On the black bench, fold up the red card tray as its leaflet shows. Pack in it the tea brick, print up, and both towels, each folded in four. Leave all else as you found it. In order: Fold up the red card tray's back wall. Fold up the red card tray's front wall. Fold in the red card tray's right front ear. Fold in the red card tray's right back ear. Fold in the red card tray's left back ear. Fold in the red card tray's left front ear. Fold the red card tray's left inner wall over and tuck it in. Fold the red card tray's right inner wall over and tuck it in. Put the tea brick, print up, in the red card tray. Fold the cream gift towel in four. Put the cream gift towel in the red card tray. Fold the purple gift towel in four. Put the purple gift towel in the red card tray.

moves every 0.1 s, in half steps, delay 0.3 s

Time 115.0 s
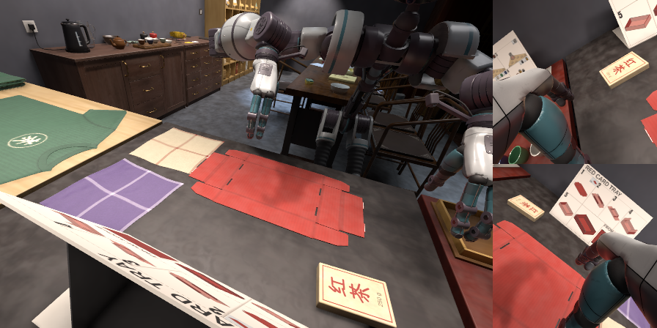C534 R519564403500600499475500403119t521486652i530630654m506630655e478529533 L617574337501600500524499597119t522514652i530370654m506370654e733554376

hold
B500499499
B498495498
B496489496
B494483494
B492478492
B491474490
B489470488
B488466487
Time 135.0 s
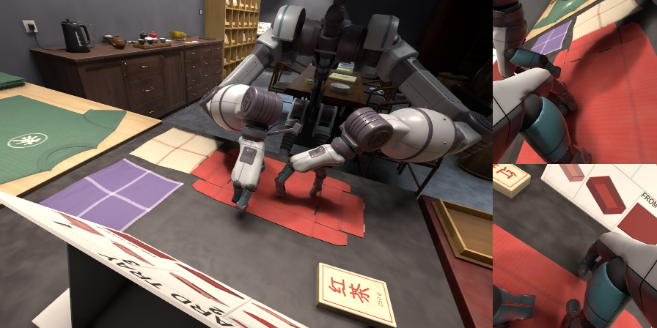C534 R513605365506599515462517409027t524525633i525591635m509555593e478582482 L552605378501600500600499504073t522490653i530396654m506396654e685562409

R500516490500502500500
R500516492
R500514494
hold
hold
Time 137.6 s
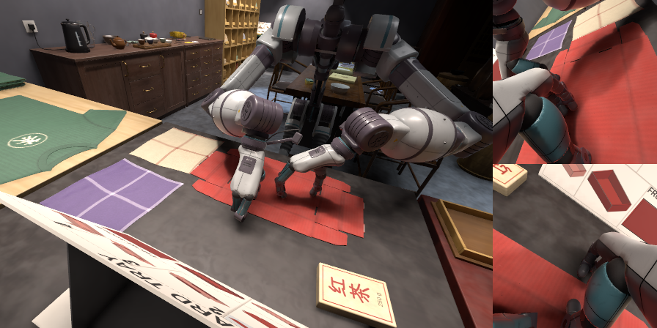C534 R513609362508598516460517410027t524525633i525591635m509555593e481583481 L552605378501600500600499504073t522490653i530396654m506396654e685562409

hold
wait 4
R500506500
hold
R500506502
R500506502
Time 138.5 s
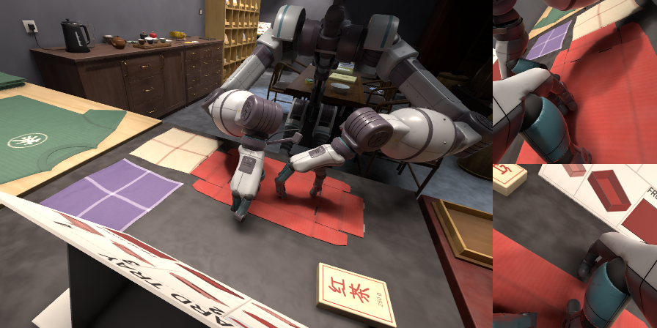C534 R513609362508598516460518410027t524525633i525591635m509555593e481583480 L552605378501600500600499504073t522490653i530396654m506396654e685562409

R500508502
R500508500
R502506500i500500501
R502506502
R502508502
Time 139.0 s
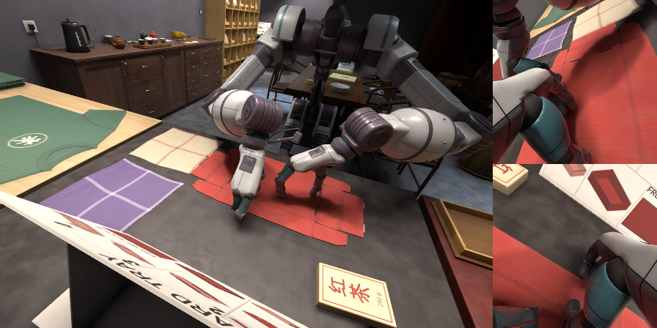C534 R514609363507598516460517410027t524525633i525591635m509555593e481584481 L552605378501600500600499504073t522490653i530396654m506396654e685562409

hold
R502508502
R502508502i500499500
R502508504i500498500
hold
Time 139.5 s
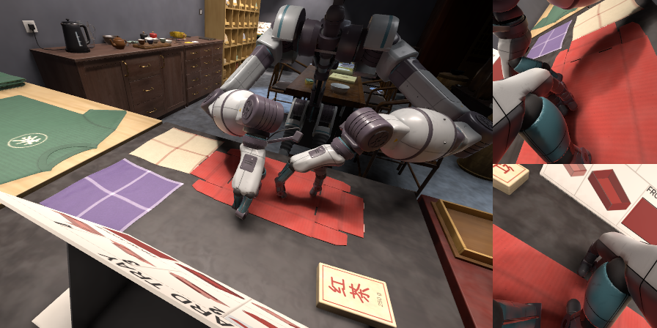C534 R514609364507599515460517410028t524525633i525592635m509555593e480584482 L552605378501600500600499504073t522490653i530396654m506396654e685562409

R502508502i500496500
Ri500495500
Ri500494499
Ri501493499
Ri501492499
hold
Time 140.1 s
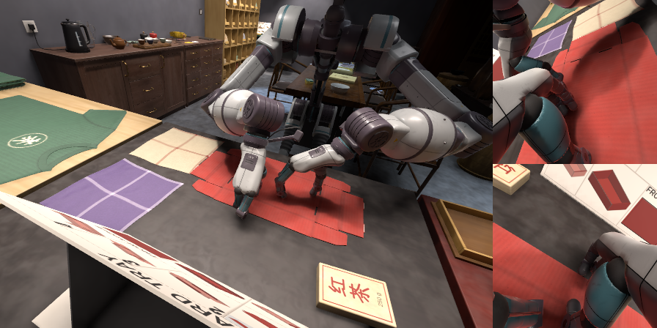C534 R515609364507599515460517410029t524525633i524594636m509555593e480584482 L552605378501600501600499504073t522490653i530397654m506396654e685562409

R500508502i501491498
R500504502
R500502502i501490498
R502500500
Ri501489497
L502530498
hold
Ri502489497
Ri502488496
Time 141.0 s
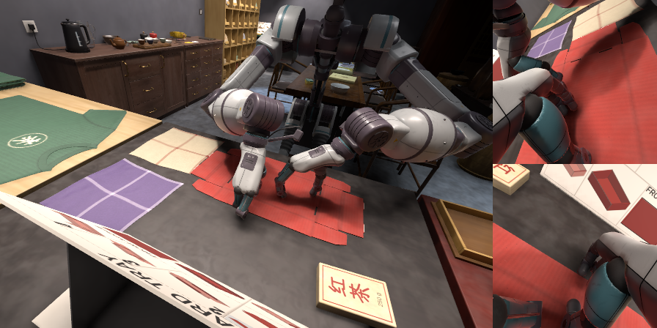C534 R514608364508598516460518410028t524525633i524593636m509555593e480584482 L552605378501600501600499504073t522490653i530397654m506396654e685562409

R502500502
R502498502i502488496
R504496502i502488496
R504496502i502488496
hold
R504500502i501487495
hold
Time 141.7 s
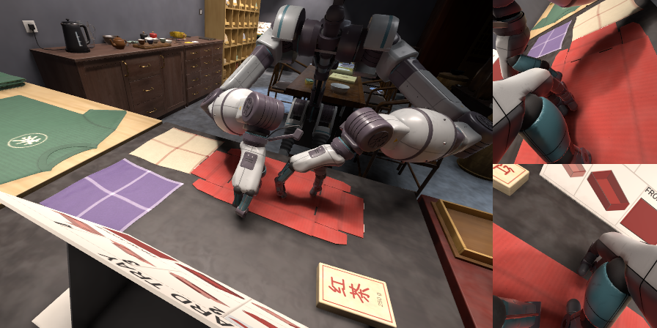C534 R514607364508598516460518410028t524525633i525593636m509555593e480583482 L552605378501600501600499504073t522490653i530397654m506396654e685562409

Ri502487495
hold
Ri502487495
R504498502
R504496502i502486496
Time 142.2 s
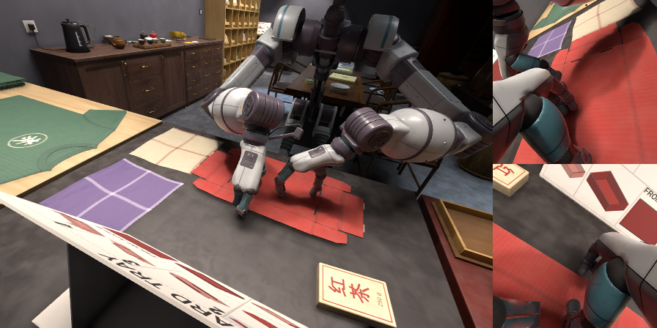C534 R514607364508598516460518410028t524525633i524592635m509555593e480583482 L552605378501600501600499504073t522490653i530397654m506396654e685562409

R506494502
R506496502
R506498502
hold
hold
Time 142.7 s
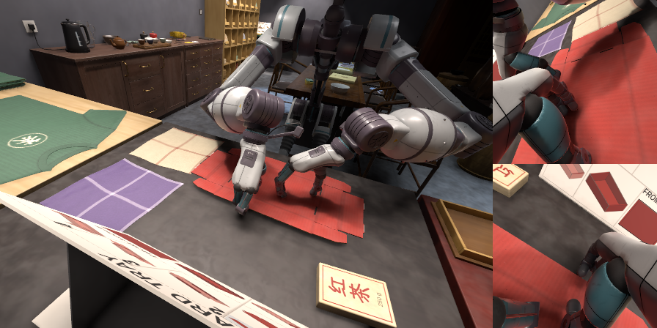C534 R514606365508598516460518410027t524525633i525591635m509555593e480583481 L552605378501600501600499504073t522491653i531397654m506396654e685562409

R506498502
R506494504
R506492504i502488495
R500492500i499506502
R498494498i498511504
R500496498i498510503
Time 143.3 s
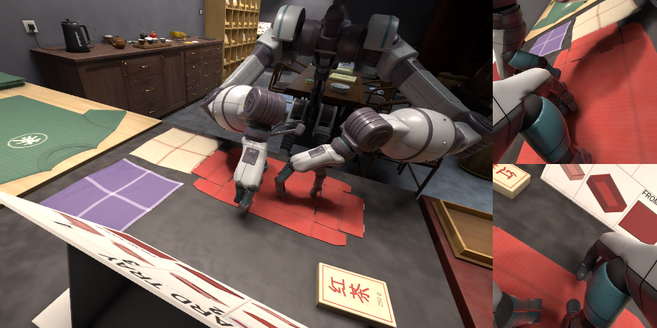C534 R515604366508598516460518410021t524525633i527579631m509555593e480583482 L552605378501600501600499504073t521490653i531397654m506396654e685562409

Ri499505501
hold
R498504496
hold
hold
L500528496
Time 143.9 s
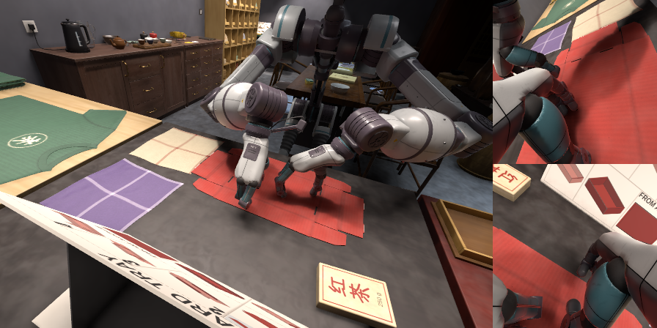C534 R516602366508598516460518410027t524525633i525590635m509555593e480583481 L552605378501600501600499504073t521490653i531397654m506396654e685562409

L500522496
L500518496
L500514496
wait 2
L504514498t500501500i499497500m500498500
L508512502m499498501
L514512509i499496500
L519512515m500499501
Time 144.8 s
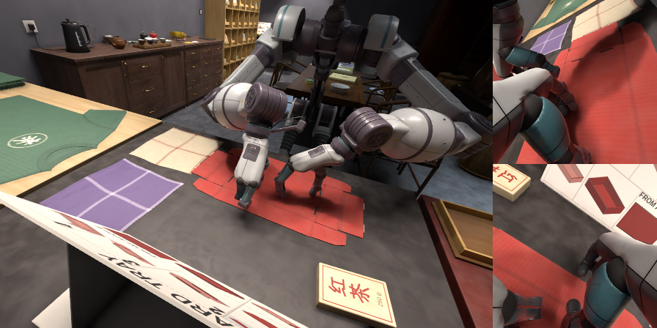C534 R515603366508598516460518410027t524525633i525590635m509555593e480583481 L552605378501600501600499504072t521489653i531397654m506396654e685561409

L525512521500498494500
L527512523m501503501
L527512523
L527512521502500496500i500501501m501505501
L527512521502498496500i500501500m502506500
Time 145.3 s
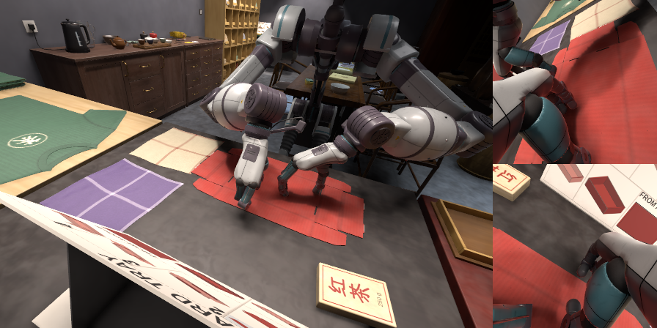C534 R515603366508598516460518410027t524525633i525590635m509555593e480583481 L556605382501600499600499505077t521490653i530393654m505390654e689561411

L527512521i500502500m502507500
L525510521m502507500
L525510521m501507501
L525510521
L525510521
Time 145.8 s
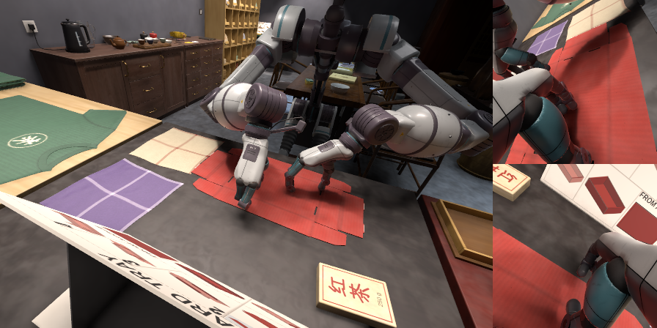C534 R515603366508598516460518410027t524525633i525590635m509555593e480583481 L562605387501600499600499507075t521490653i529393654m507395654e696561414

L527510521502498496500i501502500
L525510521m500502500
L527510521
L525510521
L525510521
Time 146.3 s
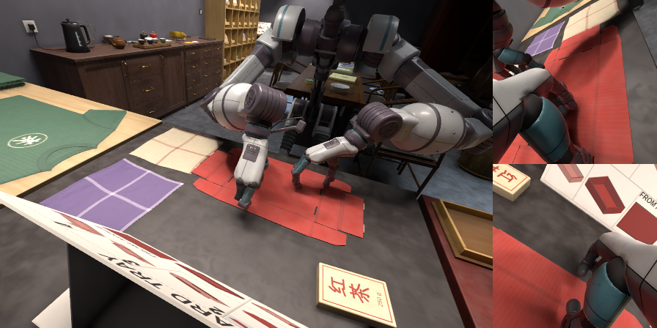C534 R515603366508598516460518410027t524525633i525590635m509555593e480583481 L567605391501600499600499508074t521490653i530395655m506396655e702560417

L523510519m500501500
L519510517500498496500
L515510513
L512510509m500500501
hold
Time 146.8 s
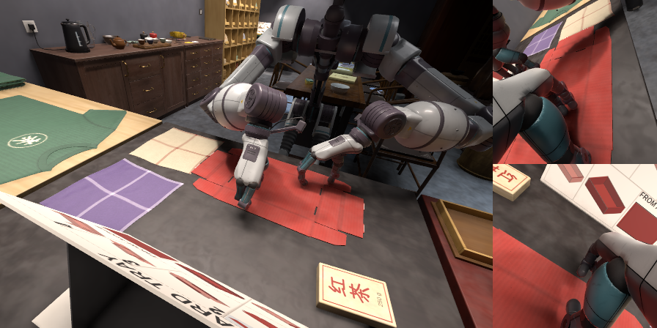C534 R515603366508598516460518410027t524525633i525590635m509555593e480583481 L572605396501600499600499508074t521490653i530394654m506396654e708559420

Li500503501
Lm500500501
hold
L502508500t500502500i500501500m500497500
R496500498500496500500 L502498500t500505500i500497500m501493500
R492500498500490500500 L502486500502502494500t500509500i500492500m501488500
R486500499500486500500 L496480500502506496500t500510500i500488500m500484500
R484502501500482500500 L490482498500512498500t500511500i500488499
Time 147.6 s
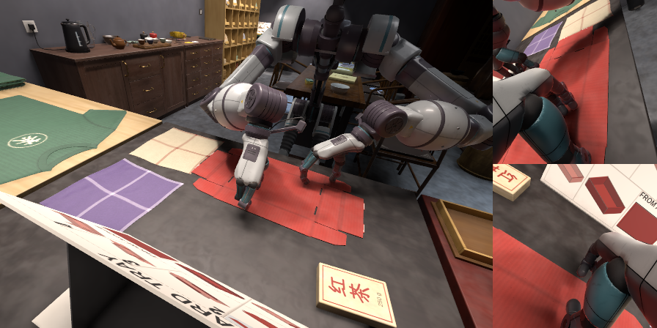C534 R515603366508598516461518410027t524525633i525590635m509555593e479583481 L574605397501600499600499509078t521491653i530393655m506393655e709558421

R482502499500480500500 L480492493500516500500t500511500i500489500m500491500
R484502499500480500500 L471496487502520500500t501511499m500492500
R486502497500480500500 L457500482502520500500t501508499i500493499m500493500
R486502497500480500500 L449500478502520500500
R486502497500480500500 L445502477500522500500
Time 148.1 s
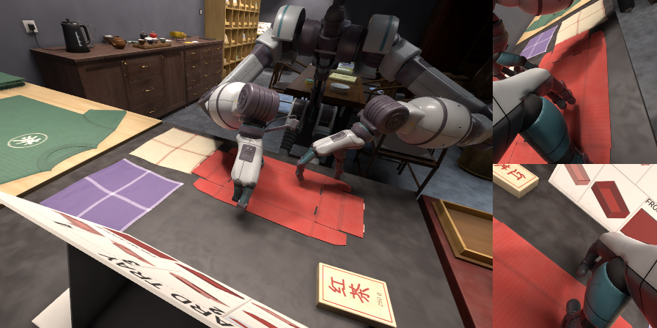C534 R511603366504598517475518405027t524525633i525590635m509555593e476581483 L570602396503600500600497498114t521509653i530374655m506374655e704558417

R488502499500480500500 L443500473500522500500
R490504500500480500500 L447500475500522500500i500499500
R490506498498480498500 L451502476502520500500
R490510498498484498500 L461508478500518500500e449502482
R492514498500490500500 L471516481500516502500e459502486
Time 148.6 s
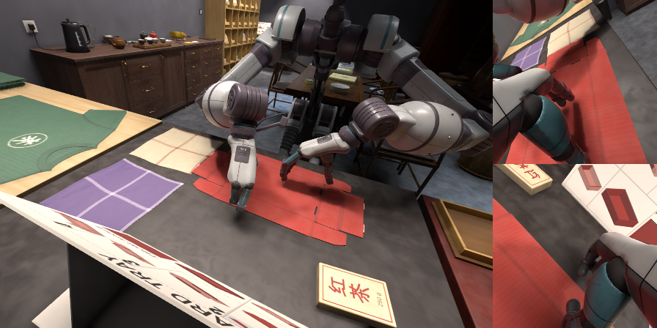C534 R508603365501598518490518402027t524525633i525590635m509555593e474579484 L558602390503600501598498481119t522514652i530371654m506370655e688561410

R496518500 L483518485500514502500
R498518500500498500500 L488516489500510500500
R498514500e496500506 L494510494
L496504498500502500500
hold
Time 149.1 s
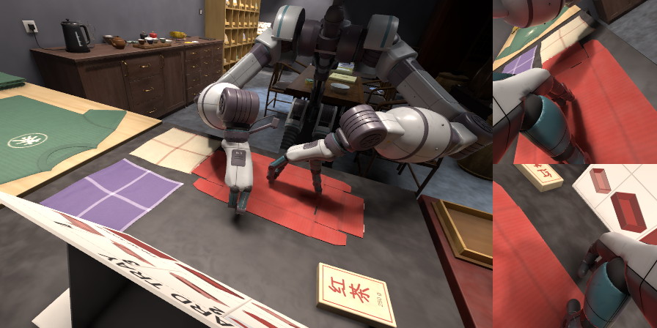C534 R507607365499598518500518402027t524525633i525590635m509555593e473580485 L550605386502600501594499467119t522513652i530372654m506370655e678562407

L500504500m499498499
hold
R500500500
hold
R502498502
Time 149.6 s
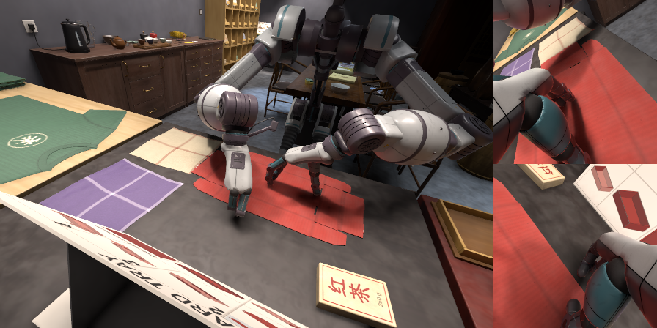C534 R506608365500598518500518402027t524525633i525590635m509555593e473580486 L550605385501600501594499465119t522514652i530372654m506370654e678562407

R502496502
Lm500499501
hold
hold
hold
L500506500
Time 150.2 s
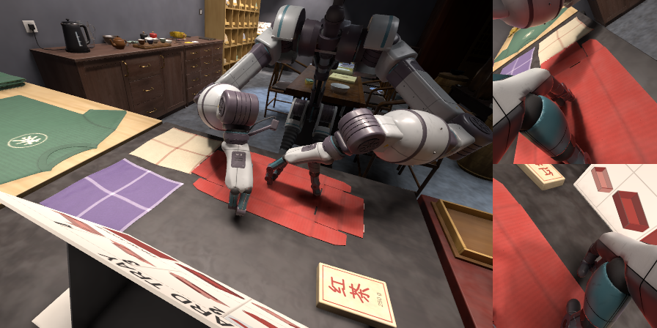C534 R507607365500598518500518402027t524525633i525590635m509555593e472580486 L550605385501600501594499465119t522513652i530372654m506370655e678562407

L500510500
L500516500
L500522500
L500526500
L500528500
L500530500
L500530500
